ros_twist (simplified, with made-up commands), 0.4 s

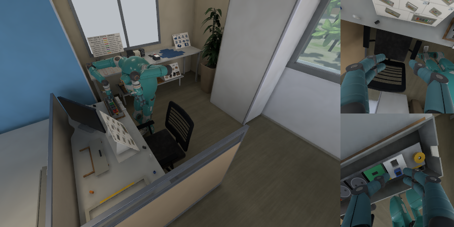R 301 -184 822, -1 -5 -100, -65 -76 5, 28, tips 0 -25 146, 12 20 147, -12 20 146. L 370 485 1117, 1 0 -100, -16 -99 0, 51, tips 0 35 146, 12 -33 147, -12 -34 146. Base. Camera 934 1277 1815, -57 -48 -66, -63 78 -3

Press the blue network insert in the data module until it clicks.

right_twist: {linear: {x: -0.029, y: -0.045, z: 0.009}, angular: {x: 0.00, y: 0.00, z: 0.00}}
right_gripper: {position: 0.025}
right_thumb: {thumb_x: 0.000, thumb_y: 0.006, thumb_z: 0.000}
right_index: {index_x: 0.000, index_y: 0.000, index_z: 0.000}
right_middle: {middle_x: 0.000, middle_y: 0.000, middle_z: 0.000}
left_twist: {linear: {x: 0.000, y: 0.000, z: 0.000}, angular: {x: 0.00, y: 0.00, z: 0.00}}
left_gripper: {position: 0.051}
left_thumb: {thumb_x: 0.000, thumb_y: 0.000, thumb_z: 0.000}
left_index: {index_x: 0.000, index_y: 0.000, index_z: 0.000}
left_middle: {middle_x: 0.000, middle_y: 0.000, middle_z: 0.000}
cmd_vel: {linear: {x: 0.000, y: 0.000}, angular: {z: 0.000}}
